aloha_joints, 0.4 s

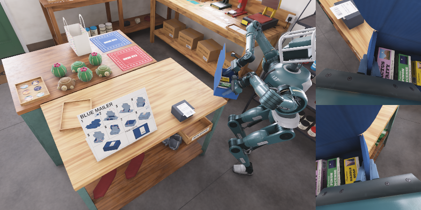R joints 131 37 -114 137 75 -74 102, 403 -118 152, 62 0 -79, -1 -100 0, 9. L joints 129 39 -113 137 73 -75 100, 408 123 151, 63 -1 -78, 0 -100 1, 9. Torso joints 292. Base. Camera 670 1214 1054, 13 -68 -72, -97 -22 4
[2.249, 0.687, -1.965, 2.399, 1.273, -1.301, 1.752, 0.08, 2.287, 0.647, -1.984, 2.395, 1.311, -1.285, 1.784, 0.08, 0.292, 0.000, 0.000, 0.000]

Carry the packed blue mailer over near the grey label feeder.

[2.218, 0.699, -1.988, 2.358, 1.236, -1.279, 1.713, 0.00, 2.251, 0.628, -1.998, 2.345, 1.277, -1.266, 1.767, 0.00, 0.292, 0.000, 0.000, 0.000]
